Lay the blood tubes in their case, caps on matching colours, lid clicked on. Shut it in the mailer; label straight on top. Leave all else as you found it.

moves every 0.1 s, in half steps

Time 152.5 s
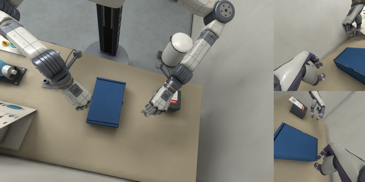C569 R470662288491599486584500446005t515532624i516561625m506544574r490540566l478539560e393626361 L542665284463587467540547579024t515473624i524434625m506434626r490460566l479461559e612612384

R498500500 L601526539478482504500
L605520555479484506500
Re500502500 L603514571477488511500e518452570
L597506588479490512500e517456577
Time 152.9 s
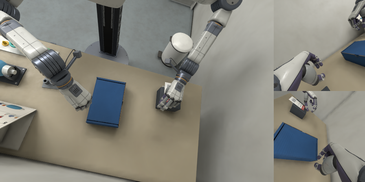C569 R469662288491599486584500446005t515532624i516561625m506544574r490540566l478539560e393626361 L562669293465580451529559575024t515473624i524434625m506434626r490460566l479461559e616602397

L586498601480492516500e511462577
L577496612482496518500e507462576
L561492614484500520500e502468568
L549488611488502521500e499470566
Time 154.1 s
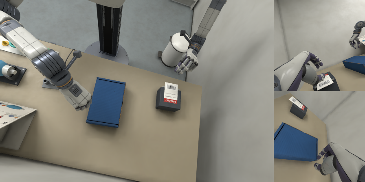C569 R469662288491599486584500446005t515532624i516561625m506544574r490540566l478539560e393626361 L583663337448555435508579561024t515473624i524434625m506434626r490460566l479461559e617589425

hold
L500526500
L500554500
L498578500
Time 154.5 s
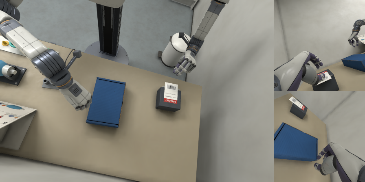C569 R469662288491598485584500446005t515532624i516561625m506544574r490540566l478539560e393626361 L582669337448555435508579561024t515473624i524434625m506434626r490460566l479461559e617592421

L500582498
L500568498e500538426
L500546500e498524444
L498524502
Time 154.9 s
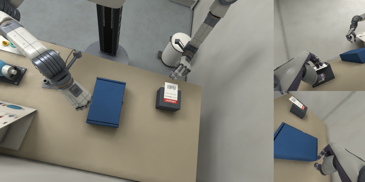C569 R469662288491599486584500446005t515532624i516561625m506544574r490540566l478539560e393626361 L582681337448555435508579561024t515473624i524434625m506434626r490460566l479461559e618599408

hold
hold
hold
hold
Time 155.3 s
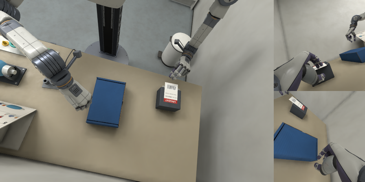C569 R469662288491599485584500446005t515532624i516561625m506544574r490540566l478539560e393626361 L582682337448555435508579561024t515473624i524434625m506434626r490460566l479461559e618600407

L498500480500500502500
L496500462
L494500450
L495500454
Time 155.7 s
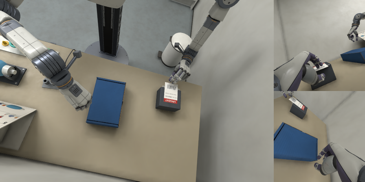C569 R469662288491599486584500446005t515532624i516561625m506544574r490540566l478539560e393626361 L582682330447555435507579561024t515473624i524434625m506434626r490460566l479461559e618602404

L495498458
L496498464
L500500478
L499500490
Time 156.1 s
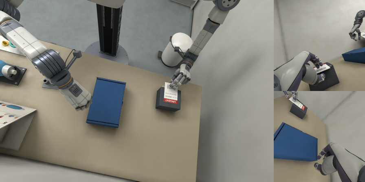C569 R469662288491599486584500446005t515532624i516561625m506544574r490540566l478539560e393626361 L581682324447555435507579561024t515473624i524434625m506434626r490460566l479461559e617603402

hold
hold
Lt500495500i500505500m500505500
hold
Lt500495500i500505500m500506500
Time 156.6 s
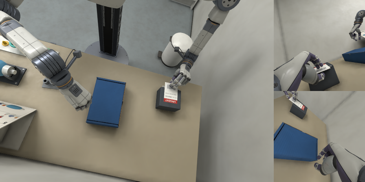C569 R469662288491599486584500446005t515532624i516561625m506544574r490540566l478539560e393626361 L581682324447555435507579561017t515469625i524437625m506437626r490460566l479461559e617603402

Lt500495500i500505500m500506500
Lt500495500i500505500m500506500
Lt500495500i500505500m500506500
Lt500495500i500506500m500501499
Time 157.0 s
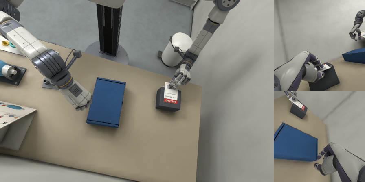C569 R469662288491599485584500446005t515532624i516561625m506544574r490540566l478539560e393626361 L581681324447555435507579561007t516465625i524443626m506442627r490460566l479461559e617603402

Lt499494500i500506500
Lt500496499i499501499m500505498
Lt500491496i499503498m499509497r500500498l500500499
Lt501485494i498505497m499511496r500500497l501500497
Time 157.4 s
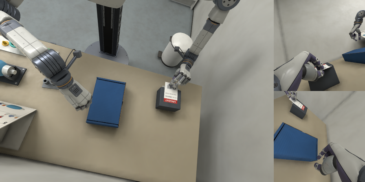C569 R469662288491599485584500446005t515532624i516561625m506544574r490540566l478539560e393626361 L581681324447555435507579561002t516462625i523447625m507442626r490460566l479461559e617603402

Lt501484493i498506497m499512495r500500497
Lr500500497l501499497
Lt501487495r500500497
Li499507497r500500497l500500498
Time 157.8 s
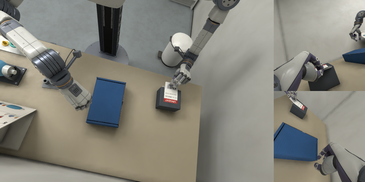C569 R469662288491599485584500446005t515532624i516561625m506544574r490540566l478539560e393626361 L581681324447554435507579560000t516458623i523447624m506443626r490460562l479460555e617603402

L500506500r500500497l500500498
Li499506498l500500498
Lr500499497l500499498
L500498500
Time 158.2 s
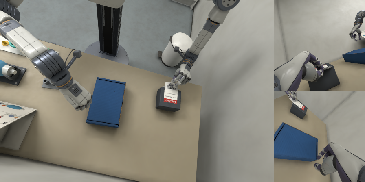C569 R469662288491599485584500446005t515532624i516561625m506544574r490540566l478539560e393626361 L581681324447554435507579560000t516458623i523447624m506443626r490460558l479460553e617603402

L500480500
L500464498r499499499l500499499
L502454496
R500498502 L499450492
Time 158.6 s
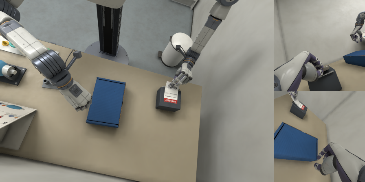C569 R469662288491599486584500446005t515532624i516561625m506544574r490540566l478539560e393626361 L581675323447555435507579561000t515458623i523447625m506447625r490459557l478458552e618600407

L498448486t501491497m500505498r500498499l500500499
L498444484t501493498i499505498m500503499
L500436486
L494430487m499504498
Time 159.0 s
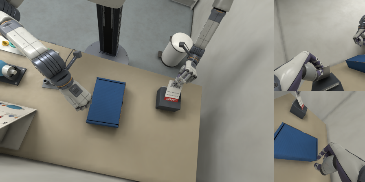C569 R469662288491599486584500446005t515532624i516561625m506544574r490540566l478539560e393626361 L581664320447555435507579561000t516458623i523447625m507447625r490457556l478458551e618595414

L485430488500502500500e497480543
L458448485500504500500
L425472478500506500500
L397496475500508502500
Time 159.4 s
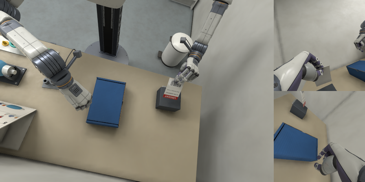C569 R469662288491598485584500446005t515532624i516561625m506544574r490540566l478539560e393626361 L573654317446556437509579561000t516458623i523447625m506447625r490457556l478458551e617593418

L386508475500510502500
L382510475498510500500
L382510475498508500500
L380508475500506500500
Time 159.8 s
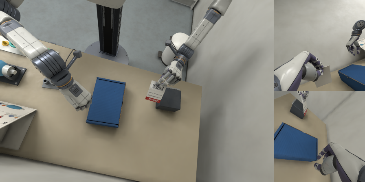C569 R469662288491598486584500446005t515532624i516561625m506544574r490540566l478539560e393626361 L550655312442555440512579560000t516458623i523447625m506447625r490457556l478458551e618600407

L383506477
L381502477
L381500479500496500500
L381498479500492500500e469540403
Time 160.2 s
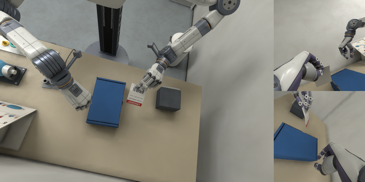C569 R469662288491598486584500446005t515532624i516561625m506544574r490540566l478539560e393626361 L527656307441555441513579560000t516458623i523447625m506447625r490457556l478458551e615608392

L379496480500490498500e454542393
L383496477500490498500e443540390
L383498479500490498500
L403506483500492500500
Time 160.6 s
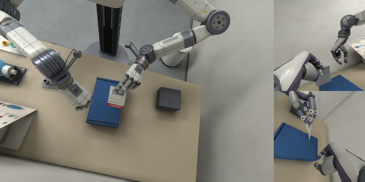C569 R469662288491599486584500446005t515532624i516561625m506544574r490540566l478539560e393626361 L504655303445555437509579561000t516458623i523447625m506447625r490457556l478458551e605616370

L436520489500494500500
L471526495
L492516499
hold
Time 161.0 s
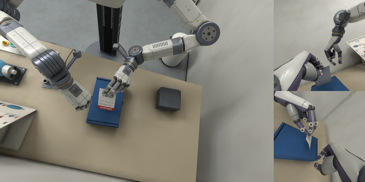C569 R469662288491599486584500446005t515532624i516561625m506544574r490540566l478539560e393626361 L495659301447555436508579561000t516458623i523447625m506447625r490457556l478458551e598622362

hold
hold
Lt500493497i499506497m500503498
hold
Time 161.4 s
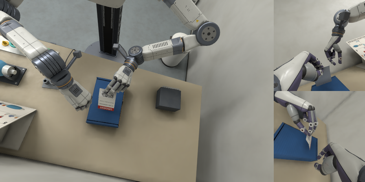C569 R469662288491599486584500446005t515532624i516561625m506544574r490540566l478539560e393626361 L495659301447555436508579561000t515458623i523447625m506447625r490457556l478458551e598622362

hold
hold
R518508498 L500518500
R536518496 L500538502
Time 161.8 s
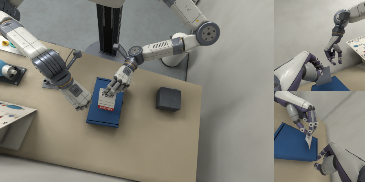C569 R470662288491598485584500446005t515532624i516561625m506544574r490540566l478539560e394626361 L495660301447555436508579561000t515458623i523448624m506446625r490457556l478458551e598622362

R550524496 L501552508
R548524495 L503550512498500500500
R542520495 L504546520
R534516496 L503544524e492516497
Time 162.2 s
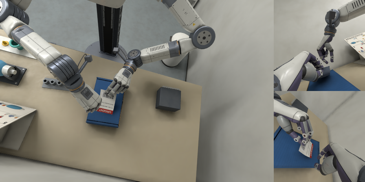C569 R479667287491599486584500446005t515532624i516561625m506544574r490540566l478539560e401628359 L496669303447555435508579561000t515458623i523448624m506446625r490457556l478458551e596627362

R520510498 L502540522
R508504499 L502536518
L501524510
hold
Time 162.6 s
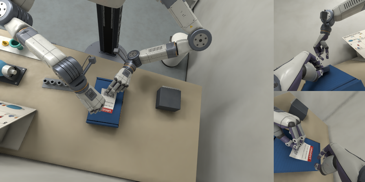C569 R482668287491599486584500446005t515532624i516561625m506544574r490540566l478539560e403628358 L496676307447555435508579561000t515458623i523448624m506446625r490457556l478458551e595629362

hold
R500500500
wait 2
L497484492500496498500
L494472487500492500500
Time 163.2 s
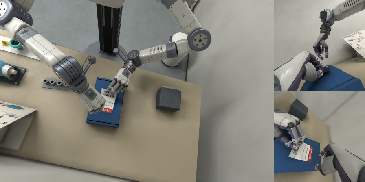C569 R482668287491599486584500446005t515532624i516561625m506544574r490540566l478539560e403628358 L496676307448555435508579561000t515458623i523448624m506446625r490457556l478458551e595629362

L488466483500488500500
L485480488500484500500
L490498499500488500500
L497520510
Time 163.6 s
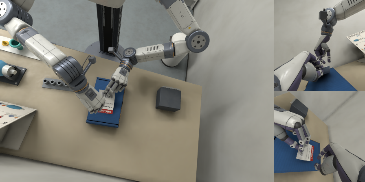C569 R482668287491599486584500446005t515532624i516561625m506544574r490540566l478539560e403628358 L494671304453555431502579561000t515458623i523448624m506446625r490457556l478458551e592631359

L504528514
L502528514
hold
hold
